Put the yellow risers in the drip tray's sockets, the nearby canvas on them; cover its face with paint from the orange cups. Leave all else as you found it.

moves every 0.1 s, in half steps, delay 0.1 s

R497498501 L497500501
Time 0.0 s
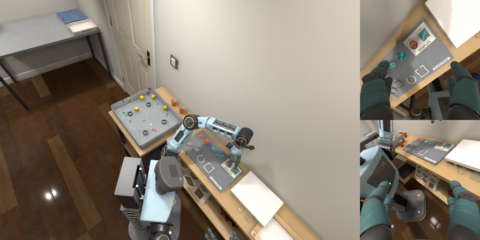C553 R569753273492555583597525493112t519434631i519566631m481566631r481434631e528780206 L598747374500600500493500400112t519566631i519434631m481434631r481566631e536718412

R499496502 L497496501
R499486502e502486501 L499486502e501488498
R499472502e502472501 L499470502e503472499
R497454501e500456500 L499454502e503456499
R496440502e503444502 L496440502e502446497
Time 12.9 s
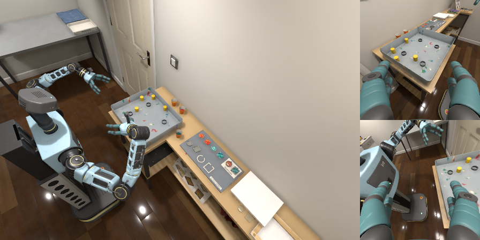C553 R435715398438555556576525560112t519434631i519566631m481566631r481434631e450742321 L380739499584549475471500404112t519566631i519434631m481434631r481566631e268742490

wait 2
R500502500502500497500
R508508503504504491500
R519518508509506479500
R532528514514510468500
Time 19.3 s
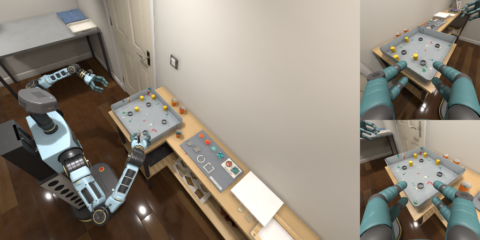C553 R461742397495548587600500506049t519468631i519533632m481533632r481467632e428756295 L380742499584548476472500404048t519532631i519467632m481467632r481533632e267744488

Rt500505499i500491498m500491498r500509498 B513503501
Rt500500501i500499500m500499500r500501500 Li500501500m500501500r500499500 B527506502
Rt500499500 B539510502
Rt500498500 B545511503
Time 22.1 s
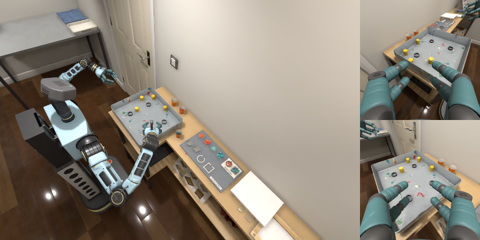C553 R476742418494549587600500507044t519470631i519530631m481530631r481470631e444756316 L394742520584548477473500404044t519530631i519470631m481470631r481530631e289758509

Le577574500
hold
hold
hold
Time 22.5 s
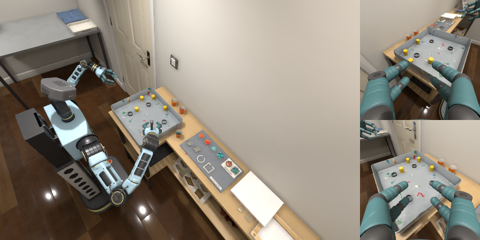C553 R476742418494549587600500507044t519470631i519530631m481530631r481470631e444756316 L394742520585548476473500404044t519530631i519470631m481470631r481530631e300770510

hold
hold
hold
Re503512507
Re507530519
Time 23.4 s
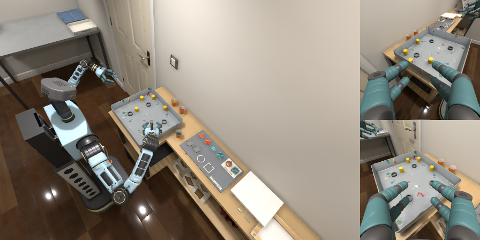C553 R476742418494548587600500507044t519470631i519530631m481530631r481470631e445762320 L394742520584548476473500404044t519530631i519470631m481470631r481530631e301771510

hold
hold
hold
hold
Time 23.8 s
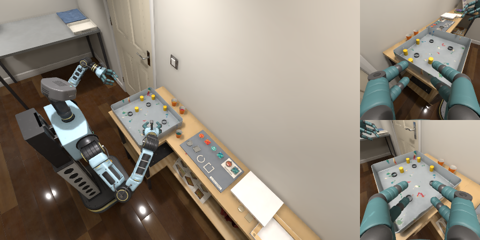C553 R476742418494549587600500507044t519470631i519530631m481530631r481470631e446766324 L394742520584548476473500404044t519530631i519470631m481470631r481530631e301771510

R501498524493506503500 L520498499498492506500
R504498553487514506500 L544498498496482514500
R507496576480522506500e550394497 L565498500496474521500e509426544
R512498584478526507500e558400521 L575498502495468523500e522414550
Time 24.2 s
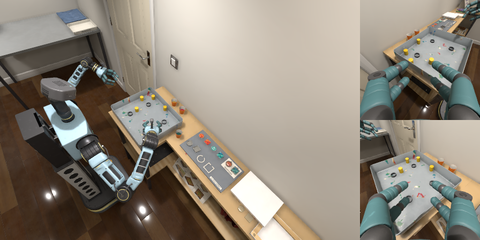C553 R476742422495551586600502505044t519470631i519530631m481530631r481470631e449762324 L397742519584550479476499403044t519530631i519470631m481470631r481530631e301768512

R518498589476530508500e568446571 L582498503495464526500e547420552
R521498602473534509500e578480625 L595498505493458529500e593438551
R520494623467538510500e583484669 L608496506492454533500e642456546
R519494639465540510500 L621494505493450536500
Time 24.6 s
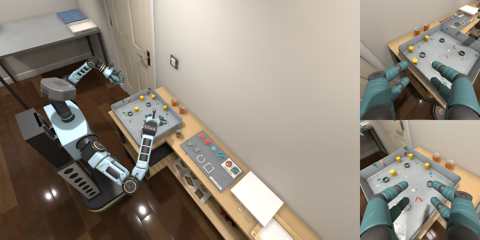C553 R479742435504562578599507489044t519470631i519530631m481530631r481470631e459752332 L410742520578562491494493400044t519530631i519470631m481470631r481530631e308756520

R516492647463542509500 L628494502495448537500
R514494646461544508500 L628494498495448537500
R513500645461544508500 L626500497496446538500
R513514640462544506500 L626512497496446538500
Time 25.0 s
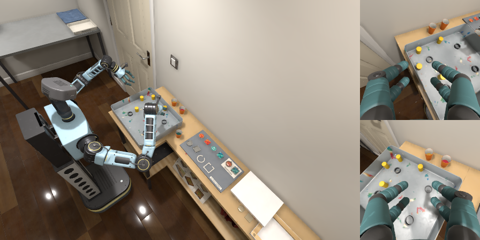C553 R483742457514577562594510467044t519470631i519530631m481530631r481470631e469747363 L429742522564576506522489403044t519530631i519470631m481470631r481530631e336750524

R514530636464542507500 L625530499495448537500
R513554626467538507500 L618554499496452536500
R513574611472534506500 L605578500496456531500
R510596590476528504500 L584600500498464525500
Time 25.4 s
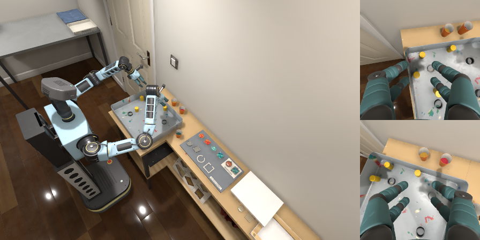C553 R487747479520589541584506446044t519470631i519530631m481530631r481470631e465737391 L449747523543589517550493413044t519530631i519470631m481470631r481530631e361740517

R507612569482522502500 L563614498500472519500
R504624548487516501500 L542624499500480512500
R502626530 L525624498500488507500
R499612516 L513610499e507550486
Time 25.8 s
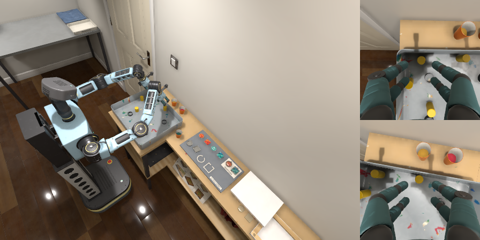C553 R488763491522594527576501435044t519470631i519530631m481530631r481470631e457736406 L460764523528594522564499423044t519530631i519470631m481470631r481530631e373740508

R498588506 L505586496e504544491
R497554501 L499552497
L498526496
hold
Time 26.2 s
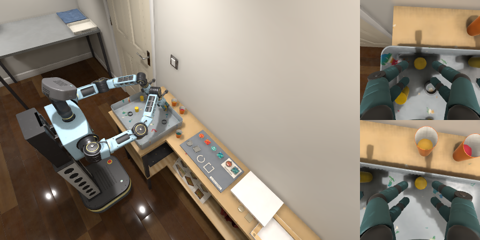C553 R489778493523594525574500433044t519470631i519530631m481530631r481470631e456742407 L462778523526594523566500425044t519530631i519470631m481470631r481530631e374747506

L498502499
hold
hold
R499512497500502500500 L498512499
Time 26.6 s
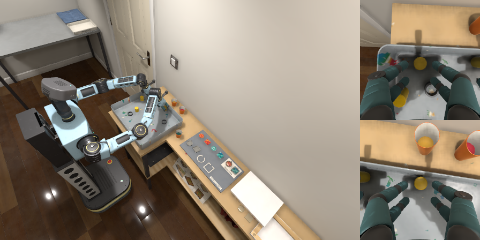C553 R489780493523594526575500433044t519470631i519530631m481530631r481470631e456743406 L462780523526594523566500425044t519530631i519470631m481470631r481530631e373747506

R499524497 L498524499
R499534497 L498534499
R501536498 L498536499
R499526497 L498526499
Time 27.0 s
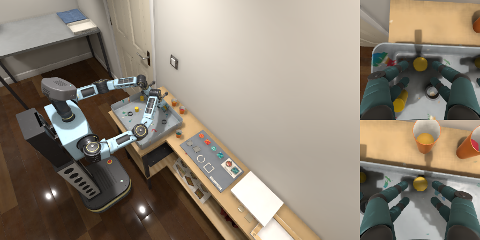C553 R489784493523594525574500433044t519470631i519530631m481530631r481470631e456744406 L462784523526594523566500425044t519530631i519470631m481470631r481530631e373749506

R499516497
hold
Rt500506500i500494500m500494500r500506500 Lt500493500i500506500m500506500r500494500
Rt500502500i500498500m500498500r500502500 Lt500498500i500502500m500502500r500498500
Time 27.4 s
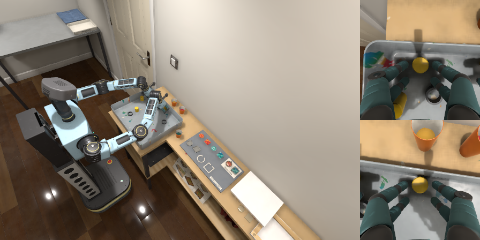C553 R489787493523594525574500433044t519470631i519530631m481530631r481470631e456746406 L462786523526594523566500425044t519530631i519470631m481470631r481530631e373750506

Rt500505500i500492499m500492499r500508499 Lt500495499i500508499m500508499r500492499
Rt500505500i500495500m500495500r500505500 Lt500494500i500505500m500505500r500495500
Ri500495500m500495500r500505500 Lt500494500i500505500m500505500r500495500
Rt500505500i500496500m500496500r500504500 Lt500495500i500504500m500504500r500496500
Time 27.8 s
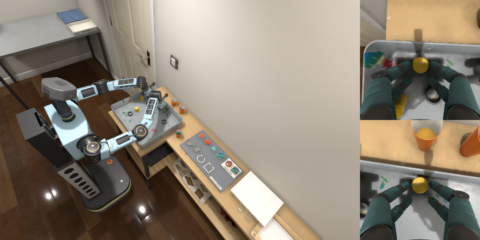C553 R489787493523594525574500433031t519476631i519524631m481524631r481476631e456746406 L462787523526594523566500425030t519523631i519477631m481477631r481524631e373750506

Rt500504500i500495500m500496500r500505500 Lt500499500i500502500m500502500r500498500
Rt500503499i500494499m500495499r500505499 Lt500496499i500506499m500505499r500495499
Rt500506498i500489497m500490497r500510497 Lt500492498i500511497m500510497r500490497
Rt500509496i500485494m500487495r500512495 Lt500490496i500515495m500513495r500487495
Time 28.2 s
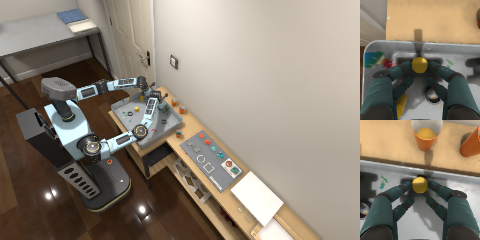C553 R489787493523594525574500433027t519479631i519522631m481519631r481481631e456746406 L462787523526594523566500425027t519521631i519478631m481480631r481520631e373750506

R497494498t500509497i500486495 L498494499
R498474496t500510497i500484495m500492497r500508497 L497472498t500489496i500517494m500509497r500492497
R498456489i500485495m500496499r500504499 L493446493500502500500t500490497m500505499
R500454457500492500500e525500466 L477424477500510500500
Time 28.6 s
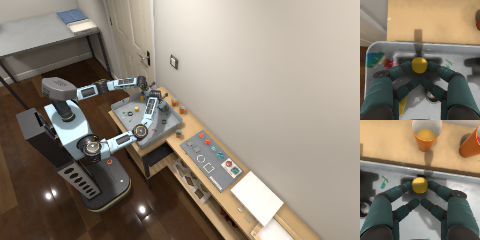C553 R489785493523594525574500433025t519480630i519521631m481507626r481492626e456746406 L462785523526594523566500425024t519519630i519479631m481492626r481508626e373750506

R499464421500484500500e543520428 L456414457500520500500m500501500r500499500
R502480391500476500500 L430434432500534500500
R504490373500472500500 L411460413502544501500
R502496370499472502500 L398484404501550503500e430538538
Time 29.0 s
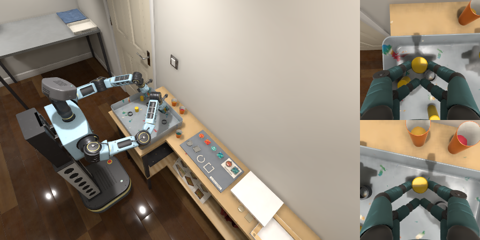C553 R489780482521594528579500439025t519480630i519521631m481507627r481493627e461747397 L455773516529594520557500418024t519519630i519479631m481493627r481508627e369748510

R500500376499472502500 L393494401499552502500t500491498i500516495m500500501r500499500e428536534
R499512399497478501500 L392498398499552502500e428518534
R499520428497484501500 L391500397498552503500e430510530
R499520458 L391502397498552503500t500491498i500514496m500499500r500501501
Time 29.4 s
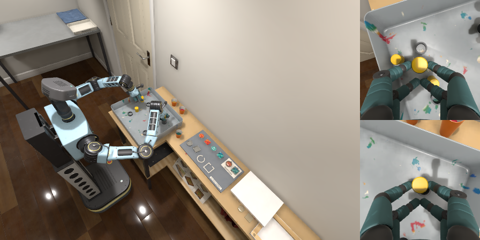C553 R490780466518594530586500450025t519480630i519521631m481507627r481493627e467752377 L441772503533593513535501407024t519520631i519479631m481493627r481508627e357753516

L393508401498552503500t500493498i500511497m500497501r500503502
R498504492499498502500 L407524412498546503500t500494498i500509497m500495501r500505502
L425540429498538503500t500496499i500507498m500493502r500507502
L450554453498524503500i500506499m500493502r500507502
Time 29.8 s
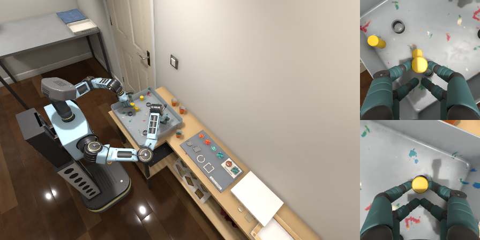C553 R490782461516594530588500453025t519480630i519521631m481507627r481493627e467753372 L424774486535594503506501400025t519520631i519478631m481490628r481510628e347754520

L471556471499514502500i500507498m500496501r500504501
L485542486t500494498i500511496m500502499r500498499
Lt500493498i500514496m500505498r500495498
Lt500491498i500515496m500506498r500493498
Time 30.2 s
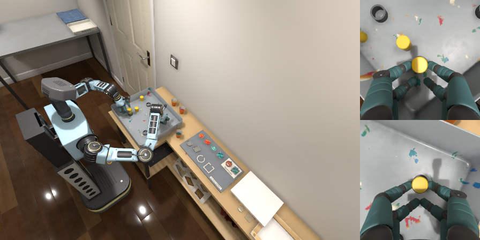C553 R490782460516594530588500453025t519480630i519521631m481507627r481493627e467753372 L419781481534594500498501400025t519520631i519478631m481486629r481514629e341758520

L497502498499500502500t500491497i500515495m500505498
Li500514495m500503499
Lt500493498i500512496m500499500r500501500
Lt500495499i500509498m500496502r500505502
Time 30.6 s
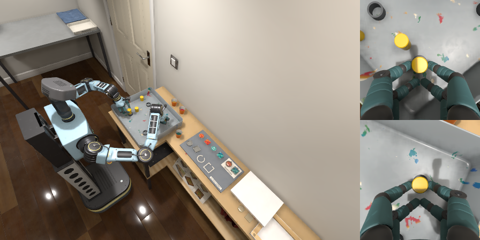C553 R490782460516594530588500453025t519480630i519521631m481507627r481493627e467753372 L419782481534594499498500400024t519520631i519479631m481491627r481508628e341759520

R500500500 L500500500t500496499i500508498m500494502r500506502
R503502499 L500502500i500507498
R503506499 L499506502r500503501
R502510501 L499510502i500508497r500501500
